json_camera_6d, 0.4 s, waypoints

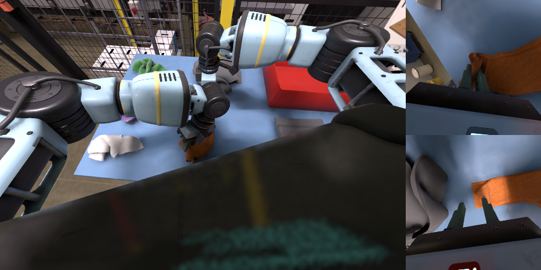R 20 -170 564, -1 46 89, -3 89 -46, 38. L -56 43 487, -40 64 66, 74 -20 65, 10. Base. Head -17 63. Camera 489, 0 -45 -89
{"right": {"position": [0.020, -0.170, 0.564], "rotation": [1.000, 0.028, -0.007, -0.028, 0.888, -0.459], "gripper": 0.038}, "left": {"position": [-0.056, 0.043, 0.487], "rotation": [-0.547, -0.742, 0.388, 0.735, -0.205, 0.646], "gripper": 0.010}, "base": [0.000, 0.000, 0.000], "head": [-0.302, 1.099]}

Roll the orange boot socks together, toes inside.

{"right": {"position": [0.020, -0.170, 0.564], "rotation": [1.000, 0.027, -0.006, -0.027, 0.888, -0.459], "gripper": 0.038}, "left": {"position": [-0.049, 0.044, 0.497], "rotation": [-0.550, -0.742, 0.384, 0.631, -0.067, 0.773], "gripper": 0.007}, "base": [0.000, 0.000, 0.000], "head": [-0.302, 1.099]}
